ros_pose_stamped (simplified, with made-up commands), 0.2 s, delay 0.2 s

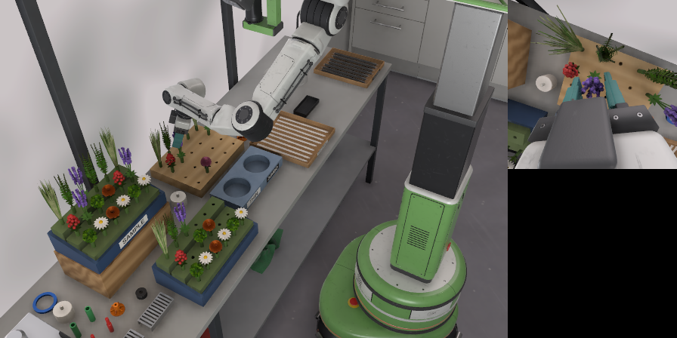R 769 230 902, 29 17 -94, 51 -86 0, 43. Base. Camera -285 1319 2192, 40 -59 -70, -85 -52 -5
pose: {position: {x: 0.7690, y: 0.2296, z: 0.9025}, orientation: {x: -0.950, y: -0.260, z: -0.166, w: 0.047}}
gripper: {position: 0.0433}
base: {forward: 0.0000, left: 0.0000, turn_left: 0.000}

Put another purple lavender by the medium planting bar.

pose: {position: {x: 0.7682, y: 0.2293, z: 0.9023}, orientation: {x: -0.950, y: -0.260, z: -0.166, w: 0.046}}
gripper: {position: 0.0373}
base: {forward: -0.0001, left: 0.0001, turn_left: 0.000}
